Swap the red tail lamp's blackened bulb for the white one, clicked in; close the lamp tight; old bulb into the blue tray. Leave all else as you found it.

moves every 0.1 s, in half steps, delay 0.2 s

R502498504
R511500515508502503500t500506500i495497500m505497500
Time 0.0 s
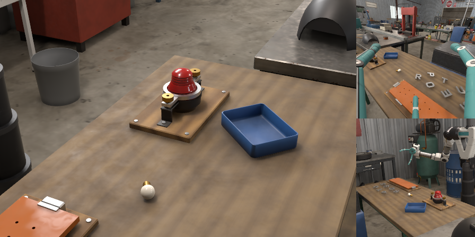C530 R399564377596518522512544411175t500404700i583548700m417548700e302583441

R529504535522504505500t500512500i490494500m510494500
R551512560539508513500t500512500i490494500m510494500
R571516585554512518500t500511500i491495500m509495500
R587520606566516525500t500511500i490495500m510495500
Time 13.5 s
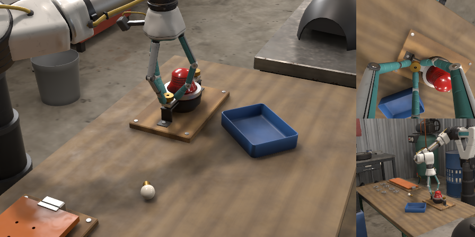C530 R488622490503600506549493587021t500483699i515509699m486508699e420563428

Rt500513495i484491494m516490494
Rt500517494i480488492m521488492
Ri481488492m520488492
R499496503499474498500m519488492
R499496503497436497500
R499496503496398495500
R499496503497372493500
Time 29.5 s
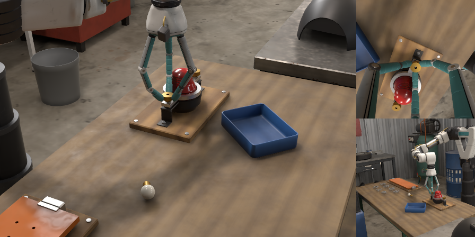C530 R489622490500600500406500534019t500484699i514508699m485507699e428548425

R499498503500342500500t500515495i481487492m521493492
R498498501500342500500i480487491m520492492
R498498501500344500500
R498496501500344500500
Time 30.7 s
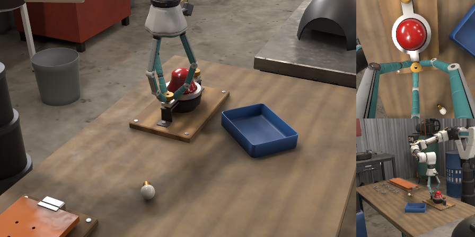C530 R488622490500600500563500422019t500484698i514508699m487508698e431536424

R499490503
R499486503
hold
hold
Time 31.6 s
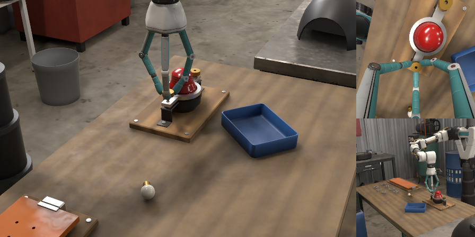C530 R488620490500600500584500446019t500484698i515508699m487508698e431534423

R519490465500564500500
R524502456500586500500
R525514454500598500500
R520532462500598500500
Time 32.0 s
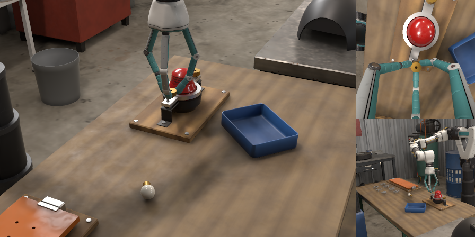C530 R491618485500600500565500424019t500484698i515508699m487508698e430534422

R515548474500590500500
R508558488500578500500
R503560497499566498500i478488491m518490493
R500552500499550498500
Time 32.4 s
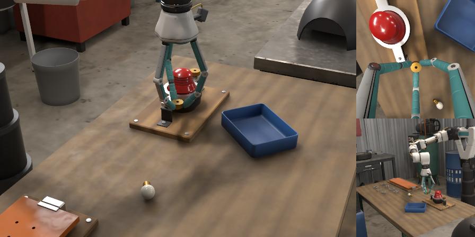C530 R494623480500600500524501403019t500484698i515508699m487508698e428538421

R499540503499534498500
R499530503
R499522503
R499514503
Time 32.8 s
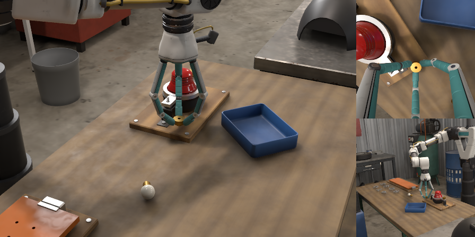C530 R495632479500600500497500400019t500484698i514508699m486508698e428542422

hold
hold
Rt500510497i484490493m515494495
Rt500504499i494497498m505498498
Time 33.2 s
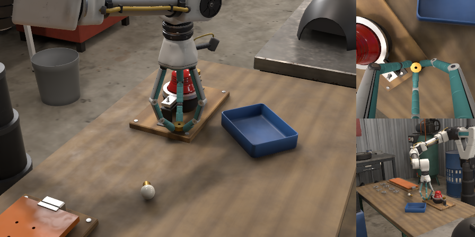C530 R495634479501600500495500400019t500484698i514508699m486508698e428543423

Rt500499500i501500500m499500500
Rt500499500i501500500m499500500
Rt500498500i502501500m499500500
Rt500498500i502501500m498501500
Rt500497500i503502500m497502500
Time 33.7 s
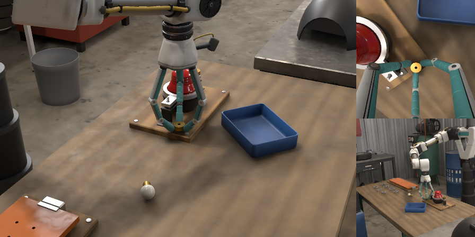C530 R495634479501600500495500400023t500482699i516509699m484509699e428543423

Rt500497500
Rt500497500i502501500m498502500
hold
R499496503m499501500
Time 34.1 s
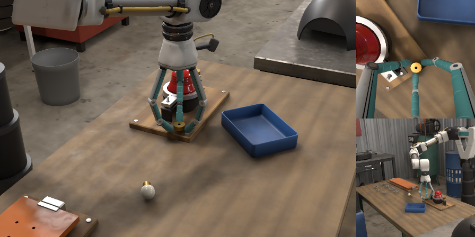C530 R495634479500600500495500400032t500478699i520511699m481511699e428543423

R499484503t500499501m499500501
R499468503498506501500
R500448504498528501500
R500434511498554501500
R502424519498588501500
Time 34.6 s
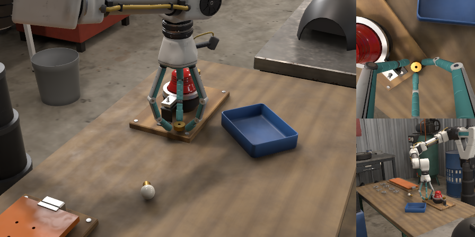C530 R495631479500600500491500400033t500477700i520511699m480511700e428541422

R506420528498614501500
R507422541498632501500e521488522
R510426552497640499500
R513436564496642500500
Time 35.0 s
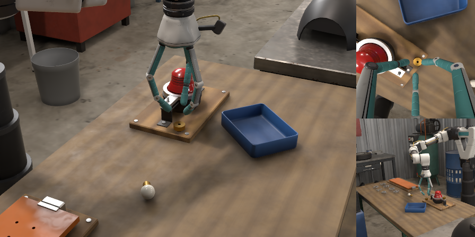C530 R495620482500600499448499415033t500477700i520511699m480511700e430538424

R515444572496642500500
R516456580496644500500
R518466584495644498500
R518478589494644496500
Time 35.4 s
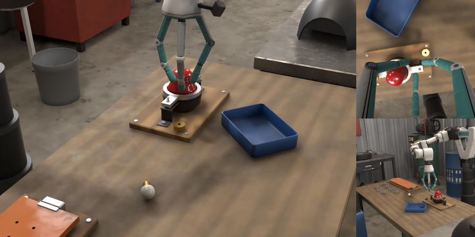C530 R498609493499600498401498486033t500477700i520511699m480511700e436537432

R518486590494644496500
R518498590496644495500
R518508590496642495500
R516524585495642494500
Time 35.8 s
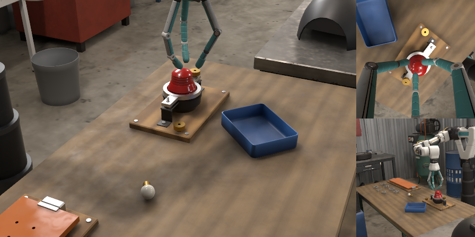C530 R501607507498600496420501560033t500477700i520511699m480511700e442538444

R513536579493640494500
R511550563493628494500e505542570
R508556547496608495500
R503552527498572496500
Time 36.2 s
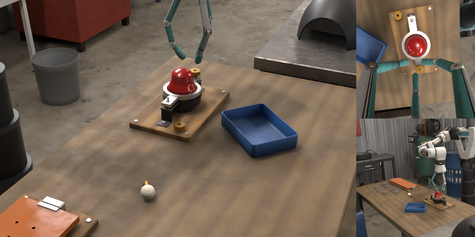C530 R503611518497600495476504597033t500477700i520511699m480511700e445542457

R502542514498540496500
R501532506499516498500
R499528503
R499518503
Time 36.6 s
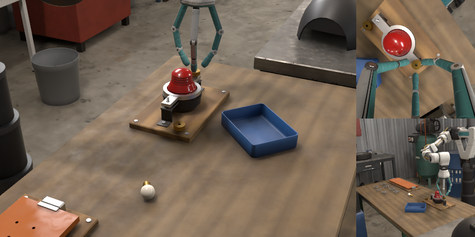C530 R504619522497600494515506599033t500477700i520511699m480511700e444547462

hold
hold
hold
hold
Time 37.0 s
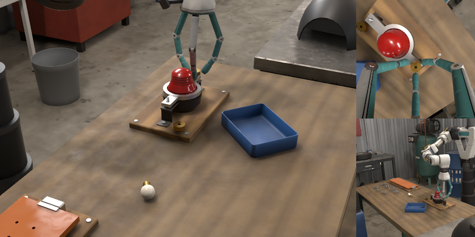C530 R504622522497600495516506598033t500477700i520511699m480511700e444548462

Rt500506500i496498500m505497500
hold
Rt500506500i496498500m505497500
Rt500505500i496498500m504498500
Rt500501499i496498500m501500499
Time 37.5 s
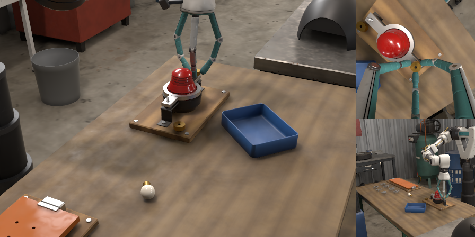C530 R504622522497600495516506598023t500483700i516509699m484509700e444548462

Rt500505498i495497498m507496497
Rt500511496i488492495m514492494
Rt500513496i486491494m516491494
R499498503500488500500t500512496
R497498503501464502500
R497498503502430504500
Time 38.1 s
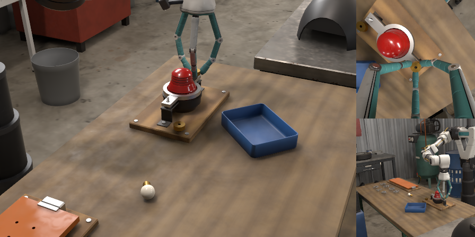C530 R504622522497600495515506599020t500484699i514509699m486508699e444548462

R499498503502394505500
R499498503503368507500
R499498503503352507500
R497498503504346509500
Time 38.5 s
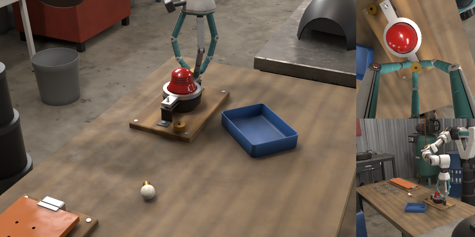C530 R504622522497600495458504591019t500485699i514509699m485508699e445546462

R497498503504344509500
R496498502504344509500
R498498501504344509500
R498498501504344509500t500511497i488490495m516493495
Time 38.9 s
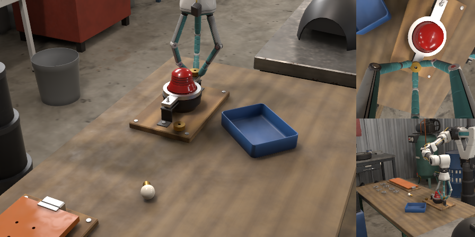C530 R504622523497600494407500538019t500485699i514509699m485508699e446543461

R498498501504344509500t500513496i486489494m518492494
R498498501504344509500t500514496i483487493m521491493
R498498501504344509500t500516495i481486492m522489492
R498498501504344509500m522489491e503490501
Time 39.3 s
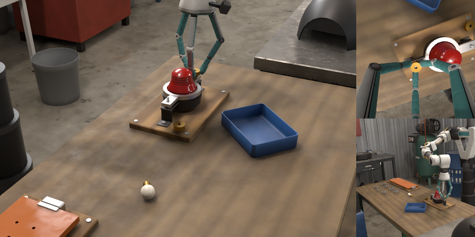C530 R504622523497600494411495454019t500485699i514509699m486508699e447540461

R498498501506344508500i481486491
R498498501506344508500
R498498501504342509500t500513496i484488493m519491493
R498498501503342507500t500510497i488490494m516493494
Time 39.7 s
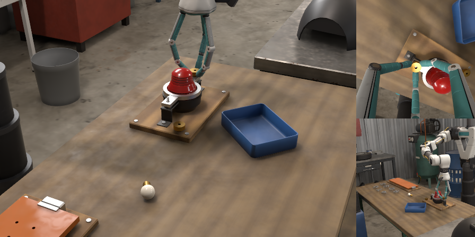C530 R504622523497600495487495401019t500485699i514509699m486508699e447538460

R499498503503342507500t500511497i487489494m517492494
R499498503504344509500t500510497i488489495m516493494
R499496503504344509500
R499496503504344509500i487490495
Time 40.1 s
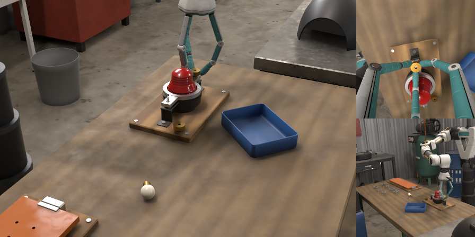C530 R504622523497600494559497419019t500485699i514509699m486508700e448536460

R499498503504344509500
R499498503503370507500t500511496i486490494m517491493
R497498503502414504500t500511497i487490495m516492494
hold
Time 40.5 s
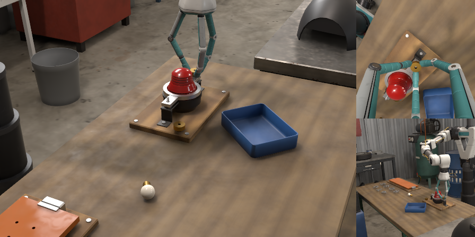C530 R504622522497600494599502489019t500485699i514509699m486509700e448534460

hold
hold
hold
R499496503t500508498i490492497m512494496
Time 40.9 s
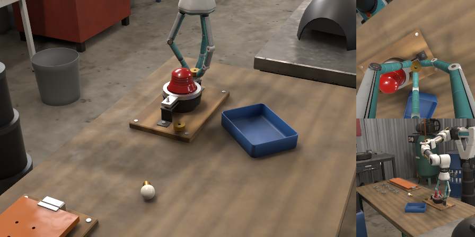C530 R504622522498600494600503508019t500485699i514509699m486508700e448533460

R499494503500506500500t500503499i497497499m504498499
R499490503500530500500t500499500i501500500m499500500e498508501
R499486503498562496500t500499500i501501500m499501500
R499486503498600495500t500498500i501501500m499501500
R499492503495628494500t500498500i502501500m498501500
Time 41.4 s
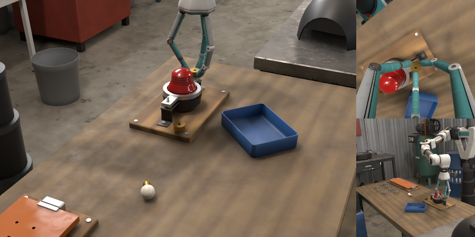C530 R504621522497600495600503495023t500483699i516509699m484509700e448534460

R499496503495646494500t500497500i502501500
R499498503494656492500m497501500
R497498503496660491500t500498500
R497498503496660491500i501500500m499501499
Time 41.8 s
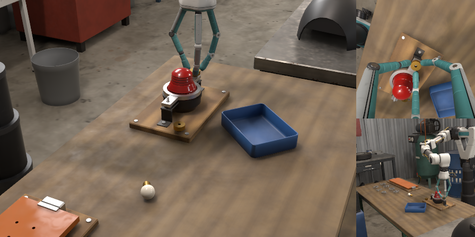C530 R504620523497600494570498428028t500479699i518511699m482510700e448535460

R499498503496660491500
R499498503496660491500
R499498503494660492500e495520502
R498500501494660492500
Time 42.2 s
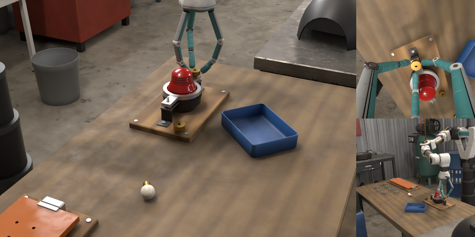C530 R504620523497600495500495400030t500479699i519511699m481511699e448536460

R498498501494660492500
R499498503494660492500
R499498503496662491500
R497500503496662491500
